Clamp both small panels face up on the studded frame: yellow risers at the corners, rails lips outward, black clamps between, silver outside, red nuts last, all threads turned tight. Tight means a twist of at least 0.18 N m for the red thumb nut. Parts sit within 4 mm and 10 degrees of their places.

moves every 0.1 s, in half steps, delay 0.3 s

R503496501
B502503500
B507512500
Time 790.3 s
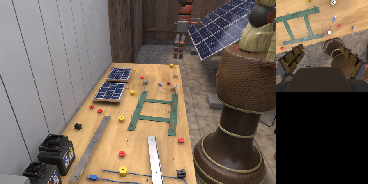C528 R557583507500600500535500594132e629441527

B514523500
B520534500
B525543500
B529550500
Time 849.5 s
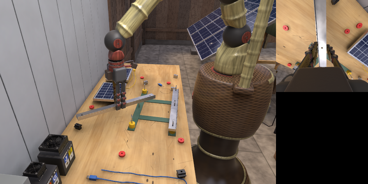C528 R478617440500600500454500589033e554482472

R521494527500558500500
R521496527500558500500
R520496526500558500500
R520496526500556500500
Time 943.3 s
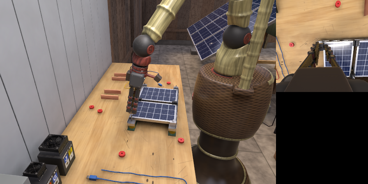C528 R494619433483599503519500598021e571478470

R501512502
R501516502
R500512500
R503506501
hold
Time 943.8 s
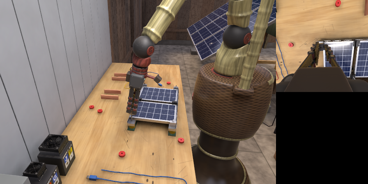C528 R494621433483599503519500598021e570480469

R504496502
hold
hold
hold
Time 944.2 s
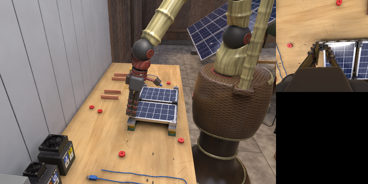C528 R494623433483599503519500598021e569480469

R503508501
R503518501
R502520499
R503516501
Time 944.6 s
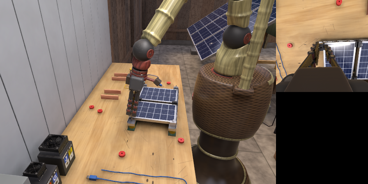C528 R494623433483599503519500598021e569480469

R503508501
hold
hold
hold
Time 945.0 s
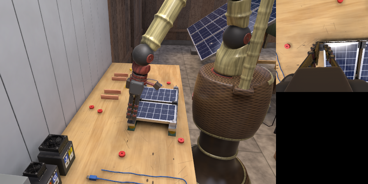C528 R494628433483599503519500598021e567483468

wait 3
R503494501
hold
Re503520501
hold
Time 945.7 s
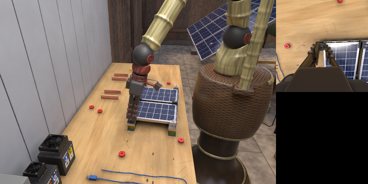C528 R494628433483599503519500598021e567483468

R503498501500500500514
R503500501
R503502501
hold
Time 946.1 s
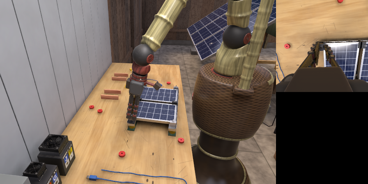C528 R494628433483599503519500598021e568484468

R503496501
hold
hold
hold
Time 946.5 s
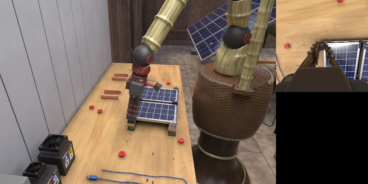C528 R494628433483599503519500598026e568484468

hold
R502478499
R501460495500494500508
R497450471499478498500
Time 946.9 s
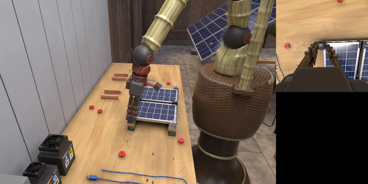C528 R494628433484599503519500598035e568484468

R492458447500460493500
R484480417503440489500
R482508397505424488500
R480528391506418490500
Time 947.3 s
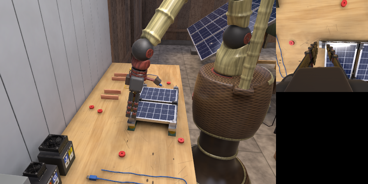C528 R493620427485599501504500600038e569481467

R480534391506418490500
R484534401506424490500
R487530415502432492500
R491522438499450494500
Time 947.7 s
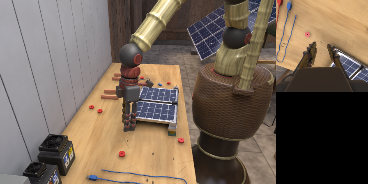C528 R488625404494600500448497586043e560492454

R494512462498468497500
R497502483499484498500
hold
R503496501
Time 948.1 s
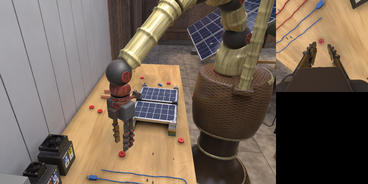C528 R485630389500600501420500560043e554503445

R503496501e501516497
Re500516496
hold
hold
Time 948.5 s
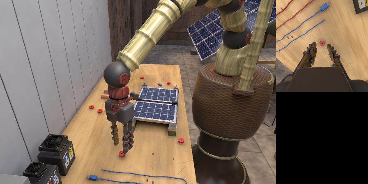C528 R485631389501600500418500558043e554504445

R501514502
R501534502
R501546502
R500538500499500503471
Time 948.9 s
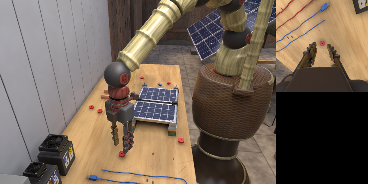C528 R485632388500600500418500558043e553505444

R502524503
R504508502
hold
hold
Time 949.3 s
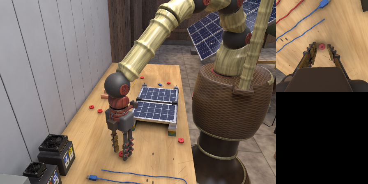C528 R485640388500600500418500558043e552510443

hold
hold
hold
hold
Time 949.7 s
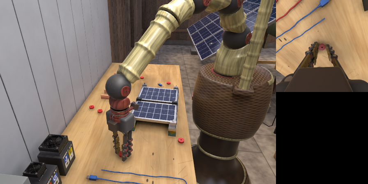C528 R485641389500600500418500558026e552510443

R502480503500498500500
R503464505500492500500
R506446518500470500500
R509444534500448500500
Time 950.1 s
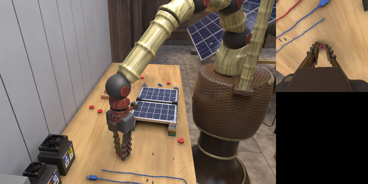C528 R485640389500600500418500557025e552510443

R509452543500432500500
R509464548502424499500
R510474550502422499500
R510476550500422500500
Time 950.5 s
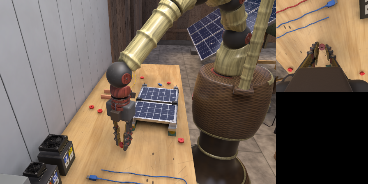C528 R486631393499600500406500533025e554503447

R513476550500420500500
R512474549502420499500
R512476549503420501500
R510478550500420500500
